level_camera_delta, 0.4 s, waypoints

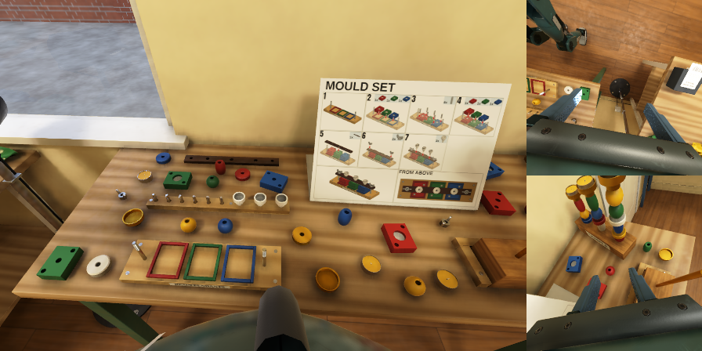R 626 319 319, 57 76 32, 50 -2 -87, 51. L -556 192 99, 0 100 0, -100 0 5, 110. Base. Camera 501, 0 70 72, 100 0 0

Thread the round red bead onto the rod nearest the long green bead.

R529560540502552496500 L500500500 B500500500
